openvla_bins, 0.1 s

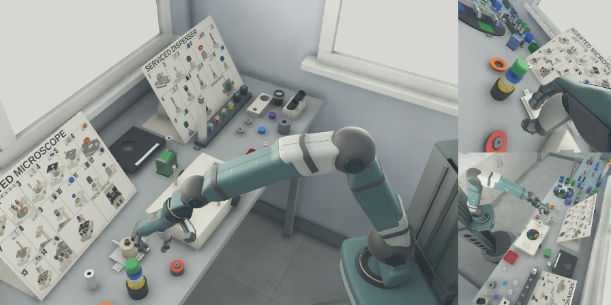R -194 246 1206, -3 73 68, -100 -5 1, 33, tips 15 23 124, 24 70 125, 7 70 125. Base. Camera 1930, 1 -73 -68

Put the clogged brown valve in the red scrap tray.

114 121 129 128 129 129 70 128 127 128 128 128 128 128 128 128 128 128 128
